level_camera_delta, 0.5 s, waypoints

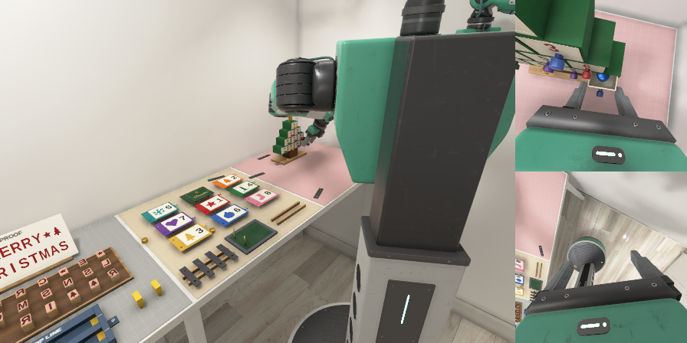R 720 122 1000, 0 100 0, 98 0 -20, 110. L 248 515 1418, -37 85 36, 71 1 70, 55. Base. Camera 1366, -2 43 90, 100 6 0

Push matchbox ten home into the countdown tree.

R500500500 L518503483507500506469 B500500500
